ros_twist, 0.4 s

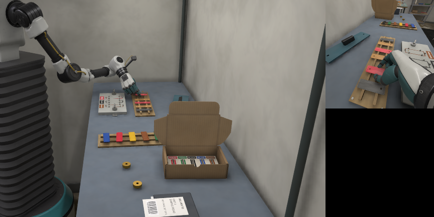R 424 -545 28, 32 -48 -82, -82 -58 2, 12, tips 15 27 124, 16 64 125, 6 45 64, -9 40 58, -21 40 52. Base. Camera -1078 -1493 652, 82 43 -37, 48 -88 3

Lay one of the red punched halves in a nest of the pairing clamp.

twist: {linear: {x: -0.148, y: 0.148, z: 0.027}, angular: {x: -0.02, y: 0.00, z: 0.04}}
gripper: {position: 0.000}
thumb: {thumb_x: 0.000, thumb_y: -0.006, thumb_z: 0.000}
index: {index_x: -0.002, index_y: 0.006, index_z: 0.000}
middle: {middle_x: 0.000, middle_y: -0.003, middle_z: 0.009}
ring: {ring_x: -0.001, ring_y: 0.004, ring_z: 0.004}
little: {little_x: -0.001, little_y: 0.000, little_z: 0.006}
cmd_vel: {linear: {x: 0.000, y: 0.000}, angular: {z: 0.000}}
